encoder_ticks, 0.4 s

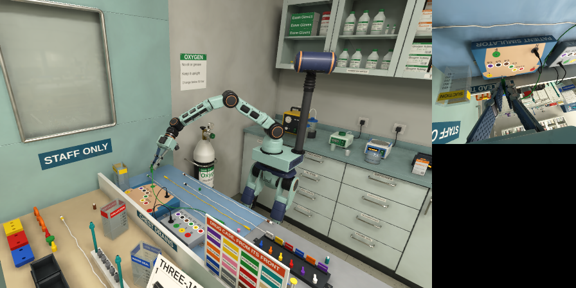R joints 36 52 -4 71 62 42 -92, 714 -342 1018, 71 14 -69, -20 98 -1, 10. Torso joints 400. Base. Camera 1354 720 1621, -69 -63 -36, -69 72 3
2456,2637,2003,2851,2756,2521,996,10,400,0,0,2048

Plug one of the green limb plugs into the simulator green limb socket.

2472,2703,2019,2850,2810,2489,909,0,401,0,0,2048
